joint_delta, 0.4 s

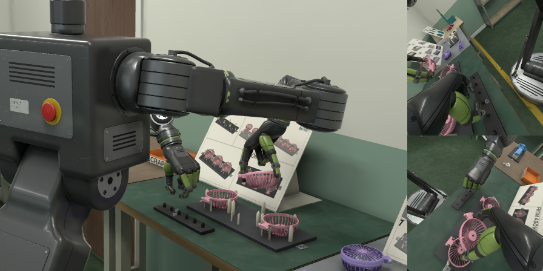R joints 79 38 -83 78 102 -83 -37, 485 -189 149, -29 -29 -91, 14 93 -34, 81, tips 15 -2 125, 24 93 126, 6 95 125, -10 42 56, -22 42 51. L joints 75 28 -98 86 112 -53 -65, 425 22 61, 0 0 -100, 33 94 0, 11, tips 18 -28 107, 18 -66 108, 6 -43 74, -10 -40 66, -21 -39 60. Torso joints 461. Base. Camera -744 -795 555, 82 52 -22, 54 -84 3

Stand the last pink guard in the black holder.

R447443565399561477125485t502534500i497482501m500481499r500500500l500500500 L500500500500500500500501t500500500i500500500m500500500r500500499l500500500 B500500500
